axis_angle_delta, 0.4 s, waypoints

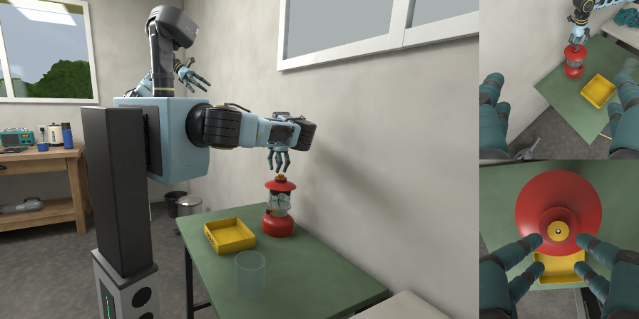R 559 -89 314, 0 0 -100, -46 -89 0, 34, tips 19 -25 131, 19 25 131, -19 25 131, -19 -25 131. L 469 341 675, 35 -71 -62, -92 -39 -7, 112, tips 19 66 131, 19 -66 131, -19 -66 131, -19 66 131. Base. Camera -348 -670 600, 72 65 -23, 67 -74 2

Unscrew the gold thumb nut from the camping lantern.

right position: 0.5 -0.2 -0.1; rotation: 0.00 0.00 -1.00 24.5; thumb: 0.0 0.0 0.0; index: 0.0 0.0 -0.1; middle: 0.0 0.0 -0.1; ring: 0.0 0.0 -0.1
left position: 0.0 0.0 0.0; rotation: 0.99 0.17 0.02 0.1
base: 0.0 0.0 0.0
